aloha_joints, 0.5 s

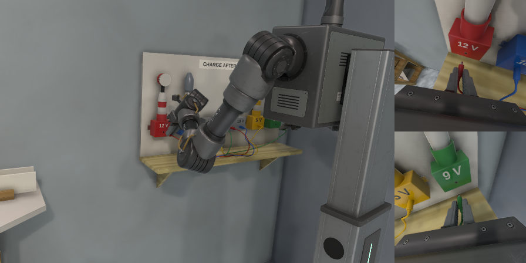R joints -6 31 19 117 -34 -56 -123, 520 -497 117, 80 -23 -55, -30 -95 -4, 11. L joints 27 10 -23 107 -33 -92 -126, 615 172 131, 66 9 -75, 1 -99 -12, 11. Torso joints 831. Base. Camera -493 957 446, 75 -63 -22, -63 -77 6
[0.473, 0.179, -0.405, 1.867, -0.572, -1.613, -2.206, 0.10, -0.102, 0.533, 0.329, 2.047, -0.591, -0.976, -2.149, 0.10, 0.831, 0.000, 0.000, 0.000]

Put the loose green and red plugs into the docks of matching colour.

[0.454, 0.119, -0.267, 1.832, -0.650, -1.529, -2.391, 0.00, -0.103, 0.618, 0.354, 1.975, -0.641, -0.764, -2.189, 0.00, 0.831, 0.000, 0.000, 0.000]
